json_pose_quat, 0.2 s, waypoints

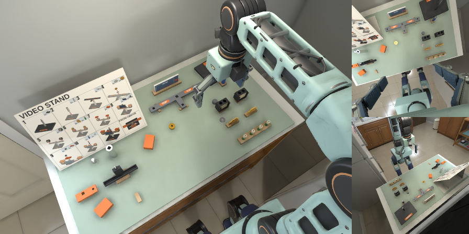R 433 -55 404, 0 0 -100, 0 -100 0, 138. Base. Camera 156 248 987, 41 -23 -88, -49 -87 0
{"arm": {"position": [0.433, -0.055, 0.404], "rotation": [0.000, 1.000, 0.000, 0.000], "gripper": 0.138}, "base": [0.000, 0.000, 0.000]}

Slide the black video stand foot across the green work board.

{"base": [-0.001, 0.001, -0.008]}
